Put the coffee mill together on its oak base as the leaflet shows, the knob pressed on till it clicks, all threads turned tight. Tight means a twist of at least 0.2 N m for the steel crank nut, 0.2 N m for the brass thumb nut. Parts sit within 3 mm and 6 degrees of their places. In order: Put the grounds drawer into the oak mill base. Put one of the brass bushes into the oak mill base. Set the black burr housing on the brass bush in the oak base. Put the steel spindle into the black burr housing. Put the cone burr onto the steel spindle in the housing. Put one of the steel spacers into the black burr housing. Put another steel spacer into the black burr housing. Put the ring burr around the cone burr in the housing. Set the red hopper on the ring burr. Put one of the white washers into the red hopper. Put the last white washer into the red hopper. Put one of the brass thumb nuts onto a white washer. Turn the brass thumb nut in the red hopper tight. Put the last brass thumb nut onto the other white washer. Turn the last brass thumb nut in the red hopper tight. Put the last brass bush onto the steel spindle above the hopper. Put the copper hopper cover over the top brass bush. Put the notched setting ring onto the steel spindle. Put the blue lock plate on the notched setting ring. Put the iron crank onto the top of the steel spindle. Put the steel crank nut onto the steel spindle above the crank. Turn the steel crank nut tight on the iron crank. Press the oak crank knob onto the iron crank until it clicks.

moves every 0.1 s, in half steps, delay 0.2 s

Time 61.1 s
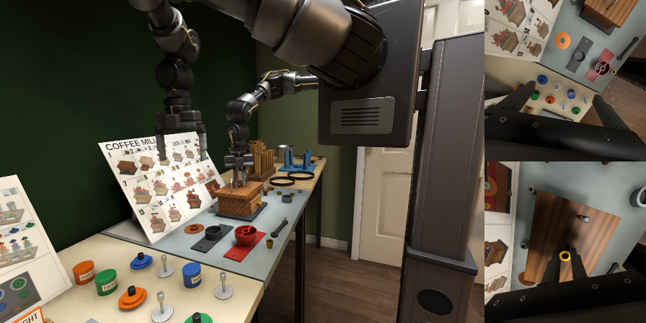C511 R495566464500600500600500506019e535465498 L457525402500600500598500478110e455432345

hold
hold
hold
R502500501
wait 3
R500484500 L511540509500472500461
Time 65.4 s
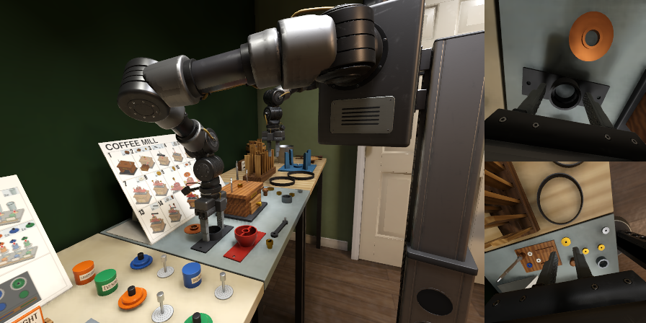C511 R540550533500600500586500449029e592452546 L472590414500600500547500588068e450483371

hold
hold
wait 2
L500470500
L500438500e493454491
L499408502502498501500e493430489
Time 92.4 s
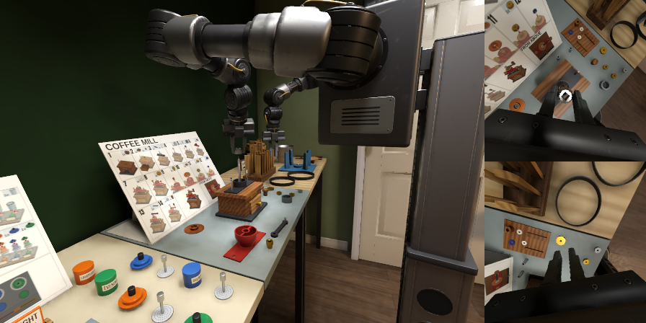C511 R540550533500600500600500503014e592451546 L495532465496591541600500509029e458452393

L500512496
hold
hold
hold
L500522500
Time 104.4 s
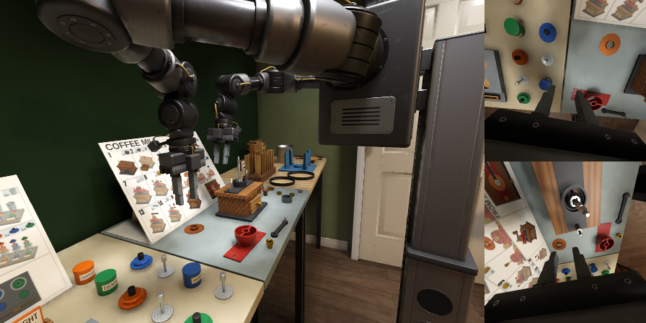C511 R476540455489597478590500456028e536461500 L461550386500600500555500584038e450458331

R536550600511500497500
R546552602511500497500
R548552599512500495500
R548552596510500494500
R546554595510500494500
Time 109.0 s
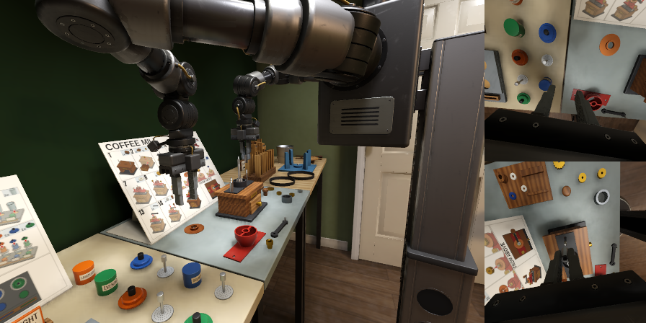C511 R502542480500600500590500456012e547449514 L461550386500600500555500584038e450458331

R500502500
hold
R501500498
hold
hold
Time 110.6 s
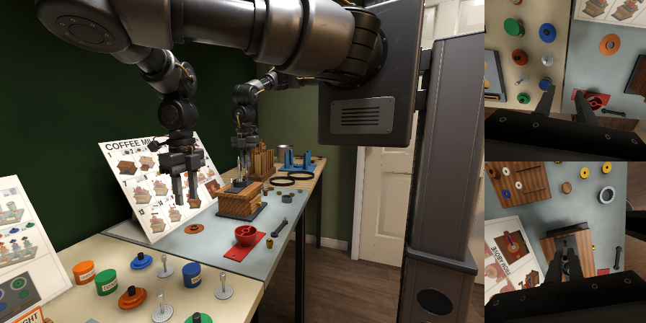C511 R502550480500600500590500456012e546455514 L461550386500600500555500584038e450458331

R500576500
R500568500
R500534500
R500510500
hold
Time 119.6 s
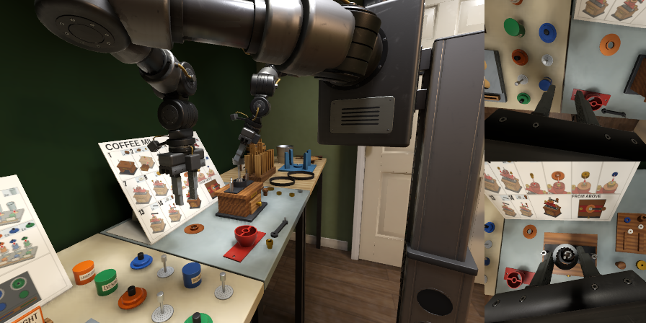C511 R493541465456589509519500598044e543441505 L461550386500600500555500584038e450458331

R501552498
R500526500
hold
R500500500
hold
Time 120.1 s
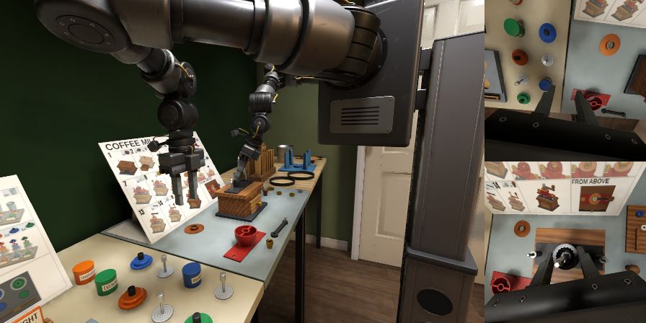C511 R493555465456589509519500598044e540454505 L461550386500600500555500584038e450458331

hold
hold
R503498499501500510500
R504500500503500518500
R504504500503500514500
R503506499
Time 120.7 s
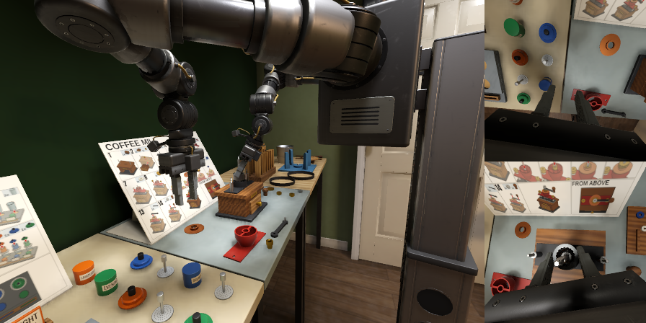C511 R493555465452587509519500598044e540454505 L461550386500600500555500584038e450458331

hold
R503504499
R504502500
R504502500
R502502501499500497500
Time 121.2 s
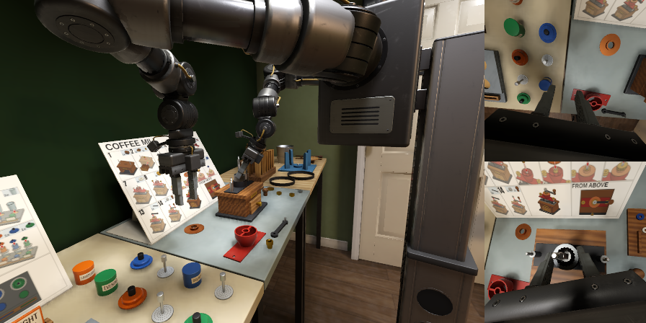C511 R494556465448585510519500598044e539456505 L461550386500600500555500584038e450458331

R500502500498500492500
R498504499497500489500
R497504501498500487500
hold
R500498500499500497500
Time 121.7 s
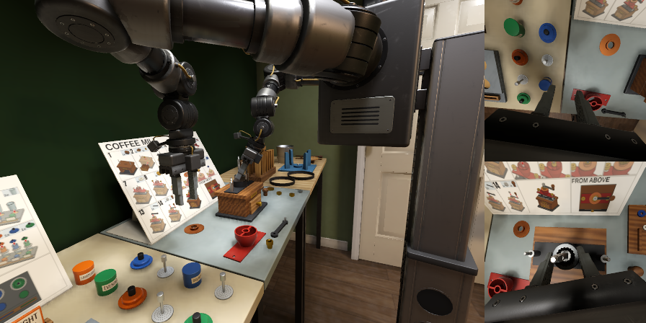C511 R494557465453588509519500598044e539456505 L461550386500600500555500584038e450458331

hold
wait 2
R500506500
R500510500
R500508500
hold
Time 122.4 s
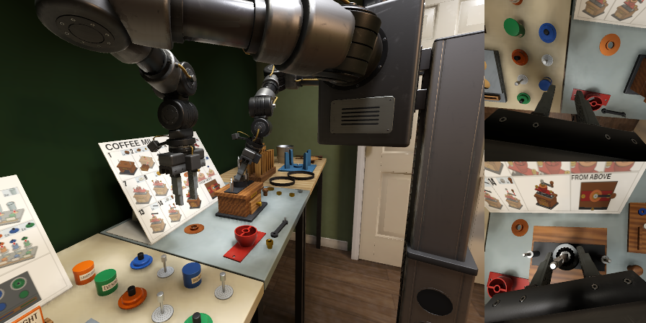C511 R493558465456589509519500598044e539457505 L461550386500600500555500584038e450458331

hold
R500500500500500500510
hold
hold
hold
hold
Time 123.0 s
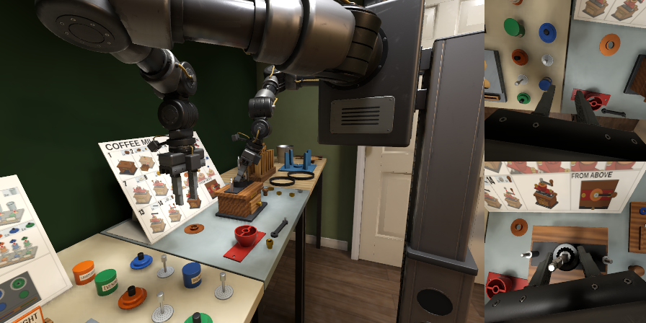C511 R493559465456589509519500598053e539458505 L461550386500600500555500584038e450458331

hold
R503482499 L534522513500498500540
R508468498501498498500 L567544528500498500540
R542474488500482493500 L583554536500498500540
R579492480498466487500e521476527 L585554537500498500538
R594498502498458485500 L583554536500498500500
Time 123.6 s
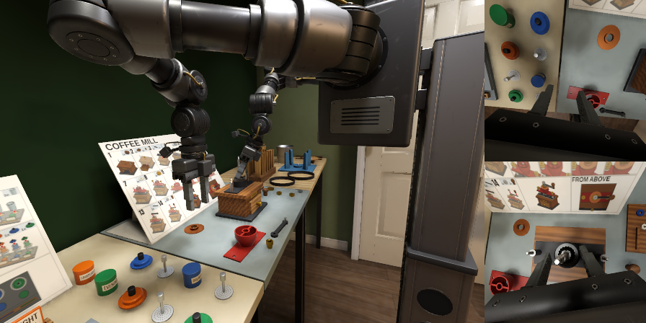C511 R495555464456590508517499598054e540455505 L469556389500600500554500584053e449461337

R588496536500456484500 L585554534500498500500
R571496568501456482500 L582556535500498500500
R555496588503456483500 L578558533500498500500e511558602
R542496597503456483500 L561552527e514554578
R539494598505456484500 L539540516e514544548
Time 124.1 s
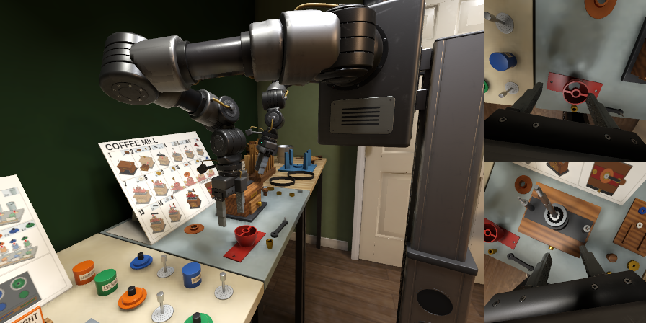C511 R515553471469595494480499598054e552451520 L491571398500600500553500585083e448474362

R539492595506456485500e575492554 L519524504e506524522
R539494595509456485500e568500545
R538494597509456485500
R537494601510454487500e554500530
R537494601512454488500e547502526 L499500502
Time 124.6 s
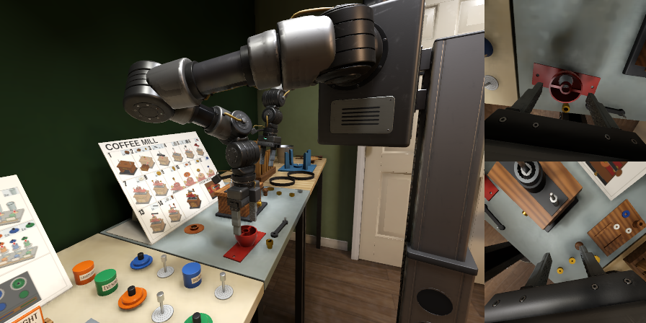C511 R526552497485598490444500583054e573449537 L498578401500600500552500585083e450483374

R538496600513456489500e540504519
R537494601513456489500e538506518
R535492598512460491500
R529494580510474494500e536502514
R522498557e531514514
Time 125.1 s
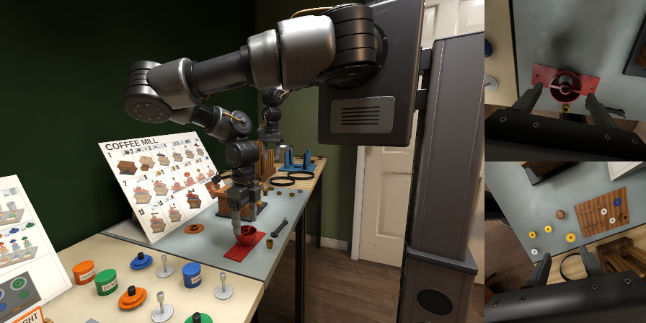C511 R536550523498600497416500554054e586450543 L498578401500600500552500585083e450483374

R512498530e520514510
R503498511500500500500
hold
hold
hold
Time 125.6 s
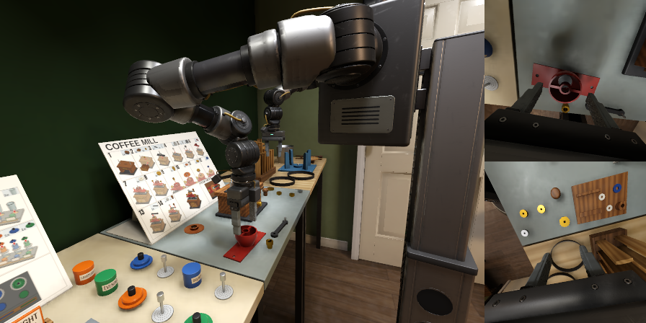C511 R540550534500600500412500547054e592451546 L498578401500600500552500585083e450483374

hold
L502520501
L502538501
L500534500
L498520499
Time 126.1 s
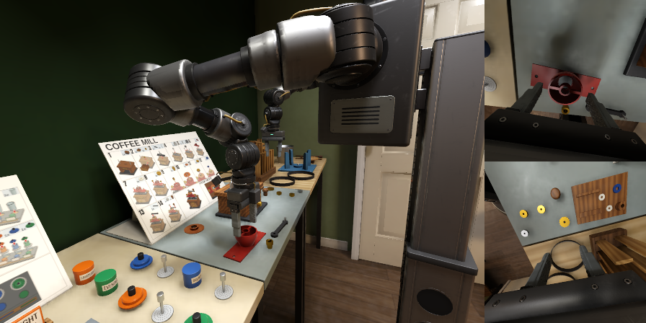C511 R540550534500600500412500547054e592451546 L498581401500600500552500585083e450484374

hold
hold
hold
L502500501500500500475
L500500500
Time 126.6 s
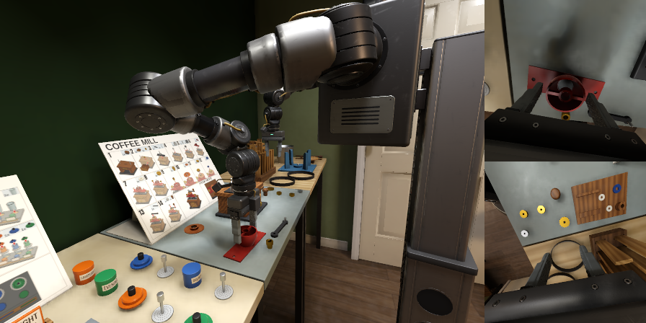C511 R540550534500600500412500547054e592451546 L498584401500600500552500585083e451489373

hold
hold
hold
hold
hold
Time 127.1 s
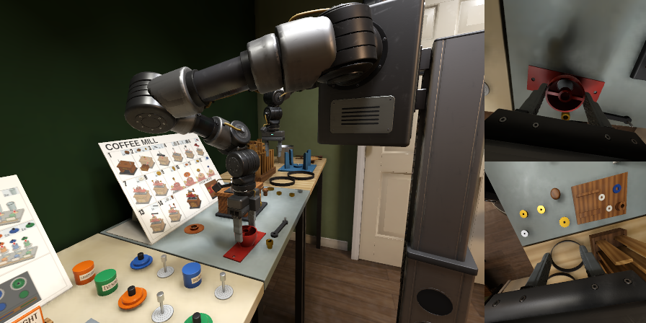C511 R540550534500600500412500547054e592451546 L498584401500600500552500585067e451489373

hold
L500470500
L501440503
L500414516501498498500
L499400530e500402528
L498394538500498500500
L497394540499496502500e509378531
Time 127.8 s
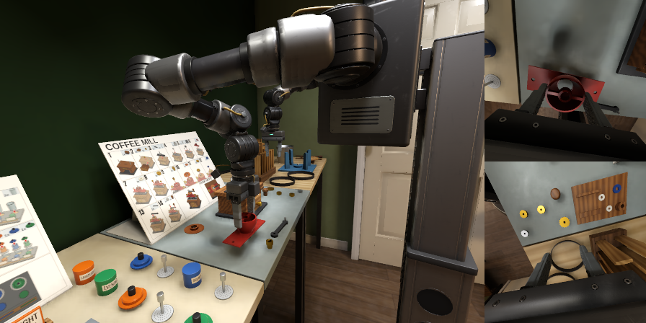C511 R540550533500600500412500547054e592451546 L498571403501600500551499586067e450480374

L496396537e519376523
L496396537500498500500e523382509
L497396536500496500500e523398497
L497398540e525408494
L496404554500496500500e530420501
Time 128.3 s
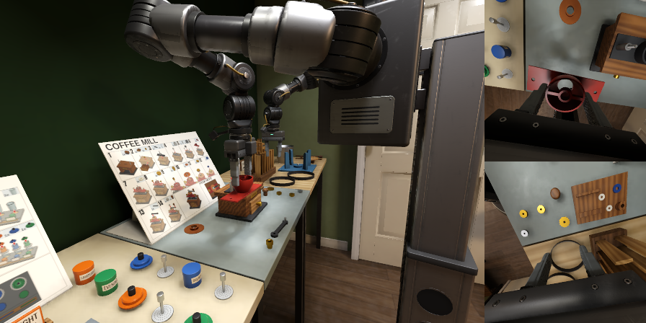C511 R540550534500600500412500547054e592451546 L497544414500600500549500587067e453450381

L497416568e531436514
L496438586500498500500e531458537
L496462600500496500500e532476556
L496482609e536492573
L495494611500496500500e537502575
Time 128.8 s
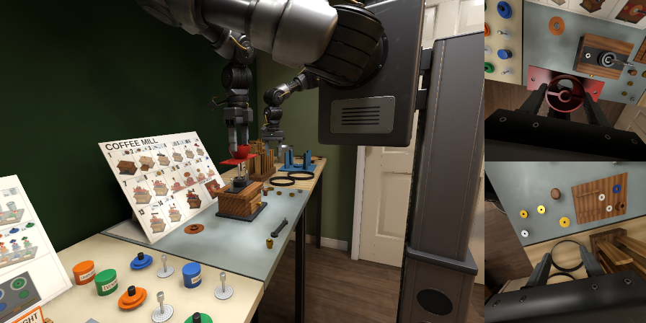C511 R540550533500600500412500547054e592451546 L496523431500600500547500588067e461431384

L495500611e538510576
L495504606502498501500e539512572
L497512584502498501500e533516562
L497518556e521520543
L498514527e511512521
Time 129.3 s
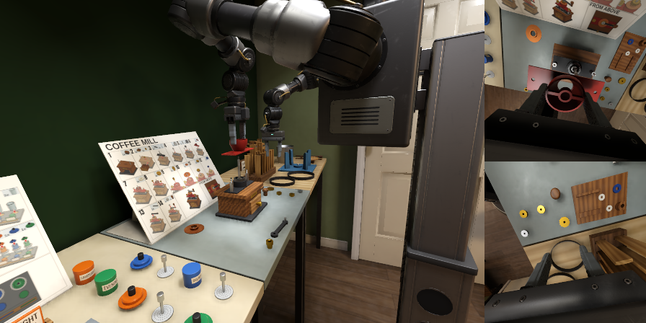C511 R540550534500600500412500547054e592451546 L495522459501600499544500590067e471431404

L499504506502500501500
L499500497
hold
hold
L499508502
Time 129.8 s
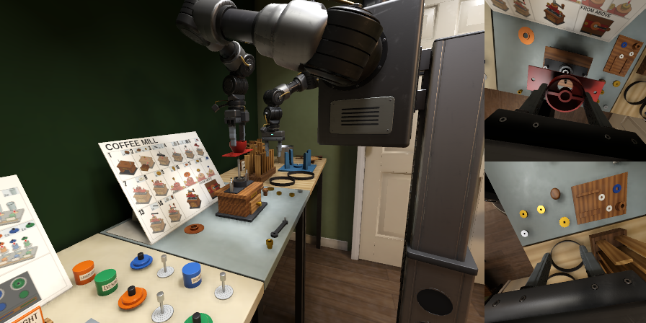C511 R540550533500600500412500547054e592451546 L495524464500600500544500590067e475434409

L498518503
L499524502
L498526499
L499534497
L501542498
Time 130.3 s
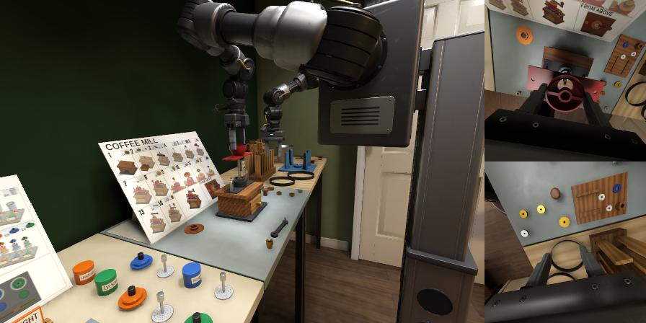C511 R540550534500600500412500547054e592451546 L495528465500600500544500590067e474436410

L500536500
L500530500
L500538500
L502550501
L502544501
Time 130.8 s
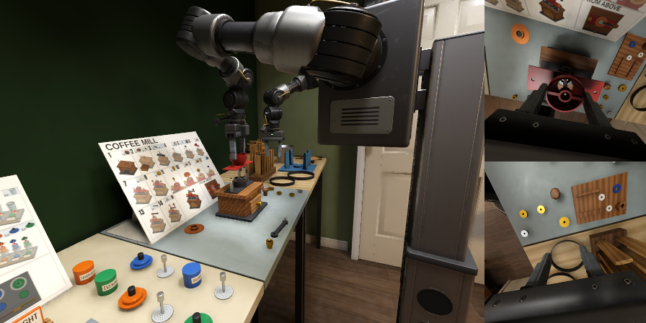C511 R540550534500600500412500547054e592451546 L495538464500600500544500590067e473443412

L500528500
hold
L501502498
hold
hold
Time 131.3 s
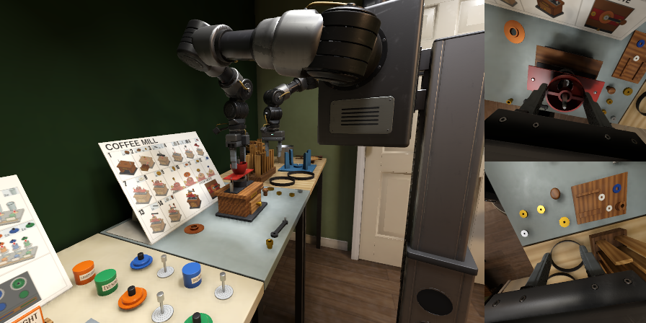C511 R540550534500600500412500547054e592451546 L495546465500600500544500590067e472449414

hold
L500508500
L501518498
L499518497
L498512499
hold
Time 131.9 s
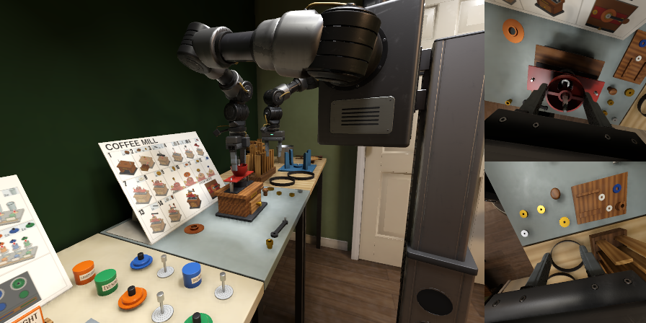C511 R540550534500600500412500547054e592451546 L495548464500600500544500590067e472451414

hold
L501502498500500500510
L501502498500500500509
hold
L500500500
hold
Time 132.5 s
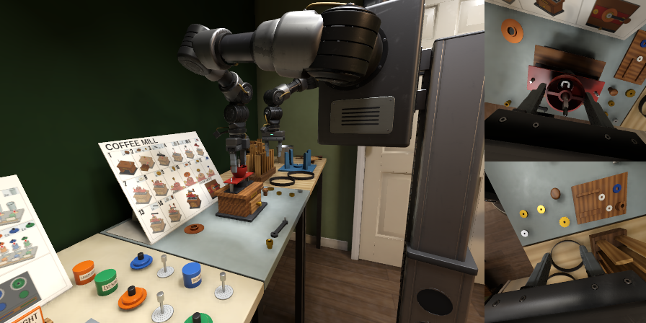C511 R540550534500600500412500547054e592451546 L495549464500600500544500590077e472452414

hold
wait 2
R466520498507498497474 L500480500
R434540498513498494500 L495460497500494500500e498466487
R418548493517498491500 L460456481500462500500e481466465
R415548494517498491500 L426466461500428500500
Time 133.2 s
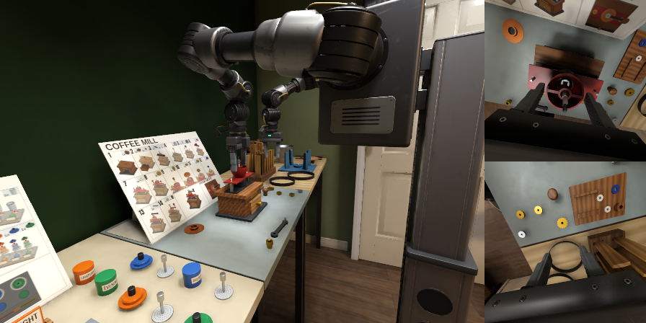C511 R536552534501600503411500546045e589452545 L495547465500600500544500590076e472451414

R415548494517498491500 L423482431501410498500
R419548496518498492500 L441498407501406498500
R421548495518498492500 L458508394500406500500
R425552497518498492500 L466512389498408499500e452516401
R431560499517498494500 L470514389498416499500e458514398
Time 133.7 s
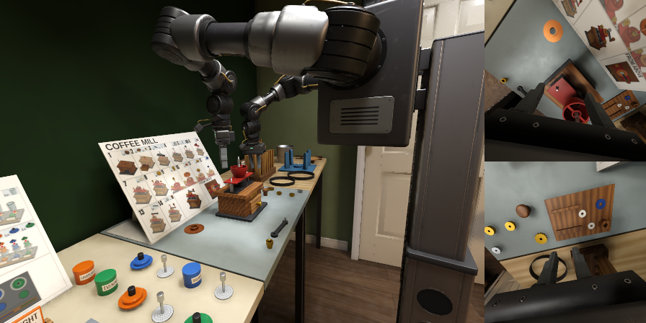C511 R514565533509598517411500545028e560462530 L480541449500600501477499597076e461448398

R440566499516496493500e434586412 L468516390500428500500e469500400
R462562498 L468516390500456500500e479488402
R482550499505498499500 L468514390
R495528501503500502500 L471512392498498499500
L470514389
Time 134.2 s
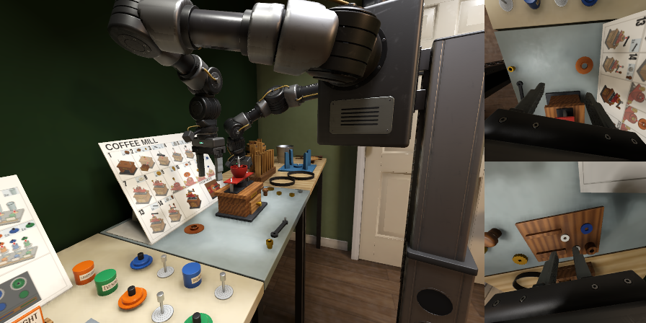C511 R500580532515595528410501544028e541480509 L471545420500600501427499568076e451450371

R500500500 L468514390
L468514393
L475512413e510510408
L483508439
L492504467
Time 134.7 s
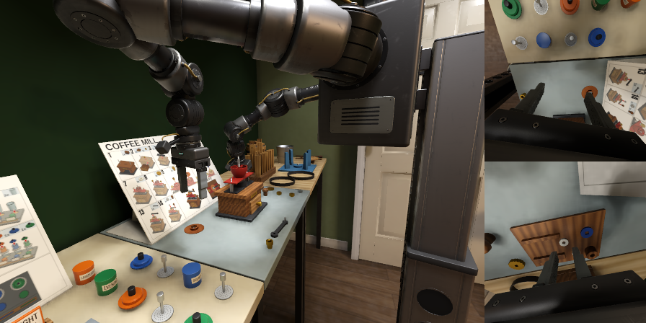C511 R499583532514595530410500544028e540484507 L462549392501600501427500568076e449454341

hold
hold
hold
R500500500
R500510500
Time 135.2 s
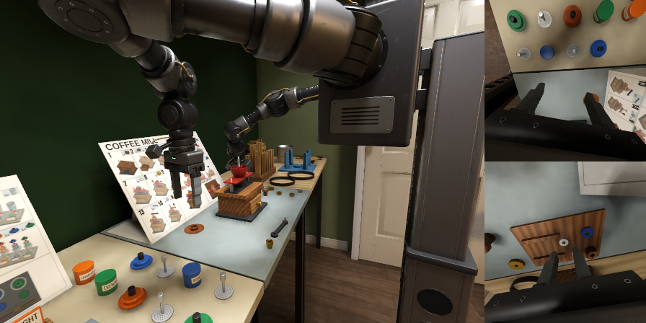C511 R499583532514595529410500544028e540483507 L461550386500600500427500568076e451455332

R500530500
R499538502e499544483
R501528503e502536489
R502514501
R502504501500500500500
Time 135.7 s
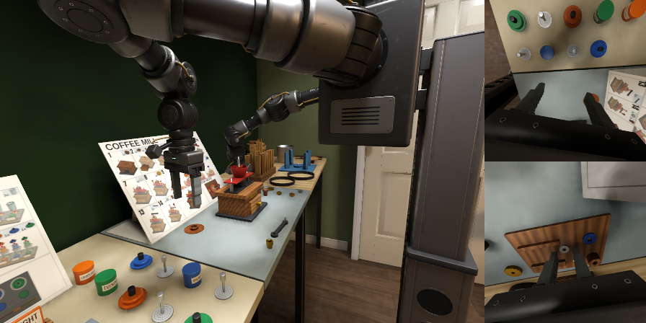C511 R499588532514595529410500544028e540489504 L461550386500600500427500568076e451455332

hold
hold
R500500500500500500482
hold
hold
hold
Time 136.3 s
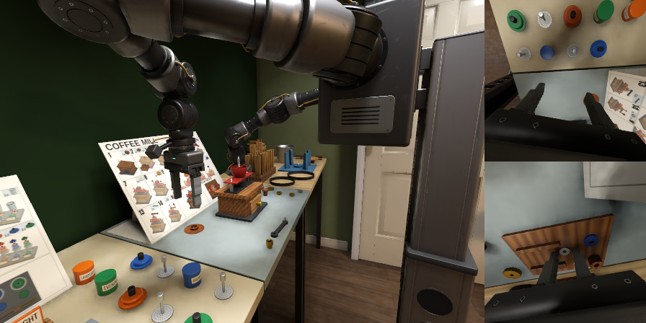C511 R499589532514595529410500544028e540491504 L461550386500600500427500568076e451455332

hold
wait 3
R500472500
R500442496500504500500
R498424468500532500500
R497426435498562499500
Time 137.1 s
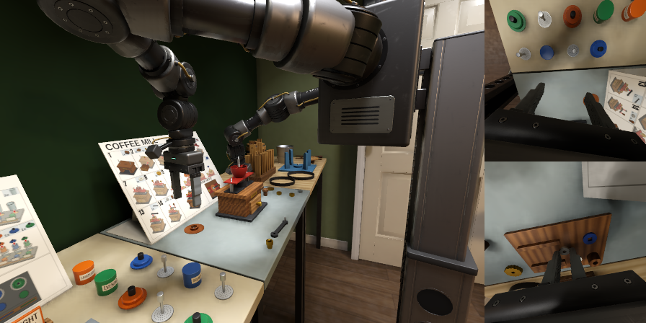C511 R499586532514595529410500544017e540489505 L461550386500600500427500568076e451455332

R495424415499576497500e463462441
R495426411499580497500e466450440
R494422413501582498500e472442446
R496422414500582500500e481442461
R496426416500580500500e486442473
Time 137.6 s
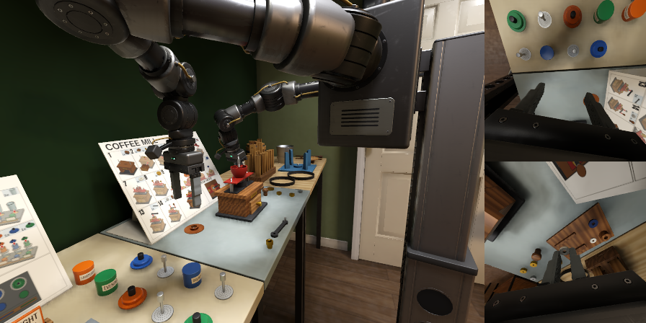C511 R498566515528595517448500586017e535477498 L461550386500600500427500568076e451455332

R493424414498580499500e492436482
R491426413498580499500e502430492
R489424412498580499500e510432506
R488422411498580499500e518432517
R488424414497580501500e522434525
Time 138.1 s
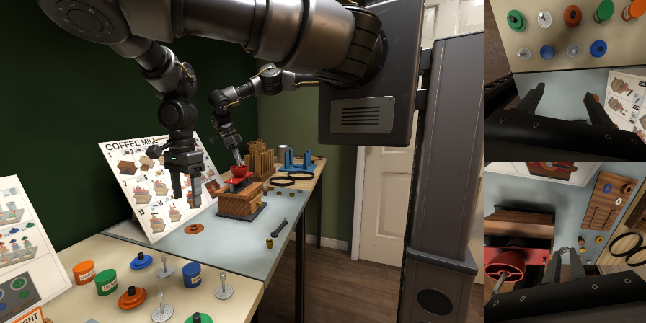C511 R496547493532595495518499598017e532461491 L461550386500600500427500568076e451455332

R487424416499580502500e531436535
R487426416499580502500e531450537
R484436409497580501500e523476535
R482454405497580501500e518492532
R481504414498580499500e510528534
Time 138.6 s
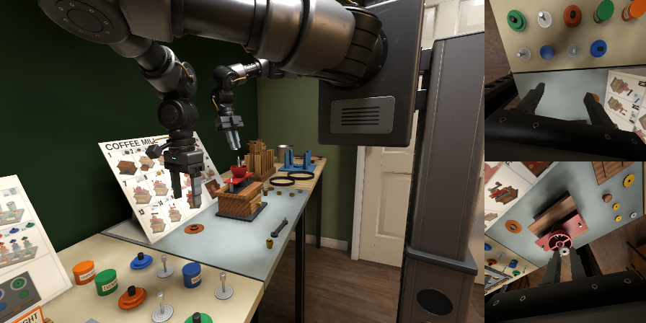C511 R492527470520595475578500562017e538444498 L461550386500600500427500568076e451455332

R482554429498580499500
R483586446497580501500
R486594461499574502500
R492582474499548502500
R495560481500520500500
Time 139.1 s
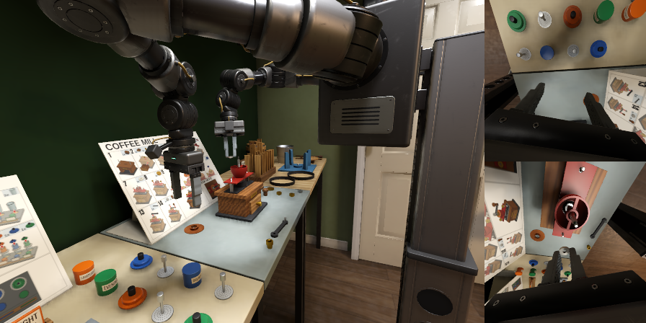C511 R487536451499595467600500496017e540455505 L461550386500600500427500568076e451455332

R498532487
hold
hold
hold
hold
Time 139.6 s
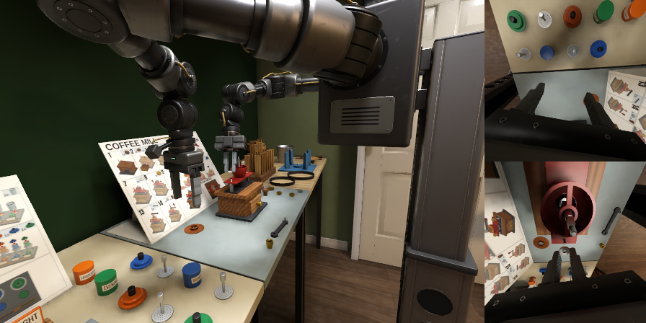C511 R486547448494595468598500481017e539467506 L461550386500600500427500568076e451455332

hold
R501516498
R502532497
R502532497
R503522499
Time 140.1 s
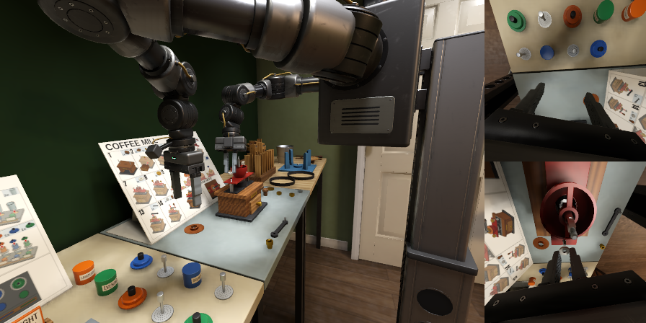C511 R487549448494595468598500481017e539467506 L461550386500600500427500568076e451455332

R502510501
hold
R500500500
hold
hold
R500510500
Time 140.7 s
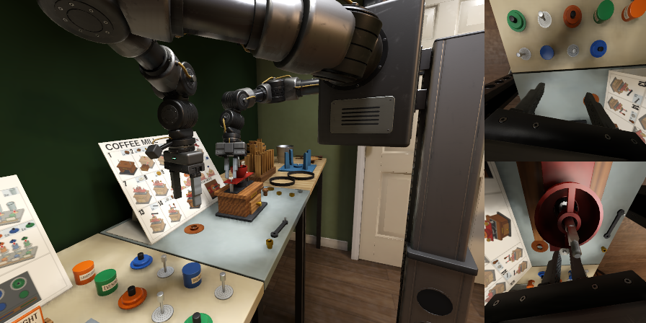C511 R487553447494595468598500481017e538471505 L461550386500600500427500568076e451455332

R502518501
R502516501
hold
hold
R500500500500500500510
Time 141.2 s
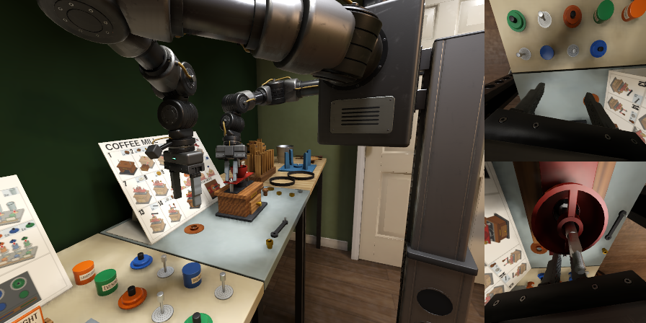C511 R487555447494595468598500481017e538473505 L461550386500600500427500568076e451455332

hold
hold
hold
R500498500
R500490500
R496476502
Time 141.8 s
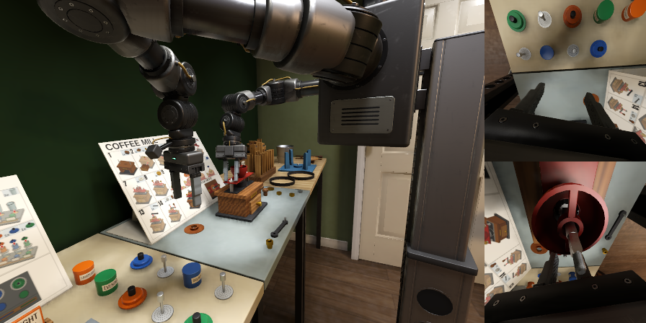C511 R487555447494595468598500481027e538473505 L461550386500600500427500568076e451455332

R473450514
R448428529e489442479
R436418541e488430470
R442428551
R462458573
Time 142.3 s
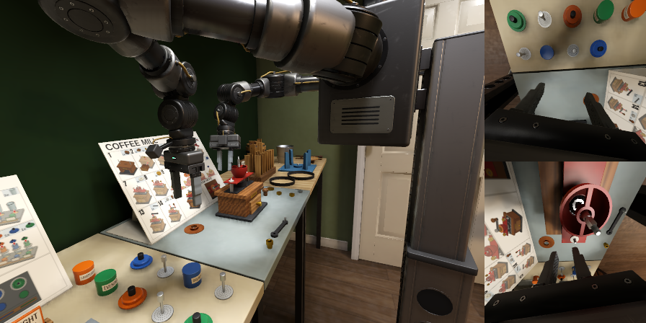C511 R480544452494595468598500481027e537466503 L461550386500600500427500568076e451455332

R486494594
R511528602
R527546600
R533556597
R534556595503496502500
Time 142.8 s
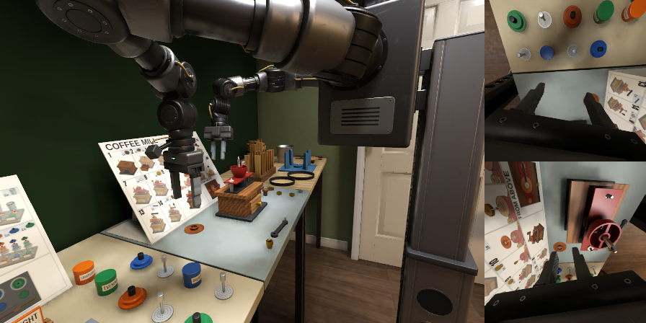C511 R475540473494594468598500481027e538459504 L461550386500600500427500568076e451455332

R536558596516478500500
R538558600529456499500
R536558600536444498500
R533556601537442504500
R532556603537442508500
